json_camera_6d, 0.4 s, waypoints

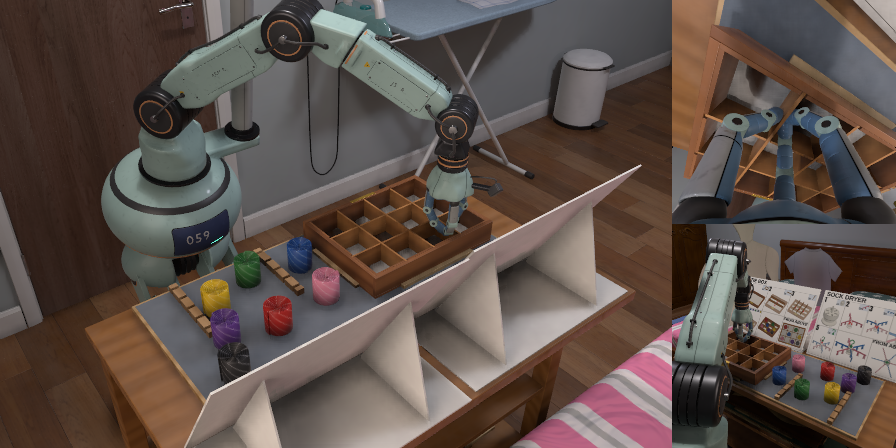R 229 7 1427, 1 81 59, -79 36 -49, 0, tips 0 -9 146, 5 5 145, -5 5 145. Base. Camera 869, -1 -83 -56
{"arm": {"position": [0.229, 0.007, 1.427], "rotation": [0.608, 0.460, -0.647, -0.794, 0.364, -0.488], "gripper": 0.000, "thumb": [0.000, -0.009, 0.146], "index": [0.005, 0.005, 0.145], "middle": [-0.005, 0.005, 0.145]}, "base": [0.000, 0.000, 0.000]}

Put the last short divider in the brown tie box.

{"arm": {"position": [0.229, 0.008, 1.428], "rotation": [0.608, 0.454, -0.652, -0.794, 0.364, -0.487], "gripper": 0.013, "thumb": [0.000, -0.017, 0.146], "index": [0.012, 0.009, 0.146], "middle": [-0.012, 0.008, 0.146]}, "base": [-0.001, 0.000, 0.000]}
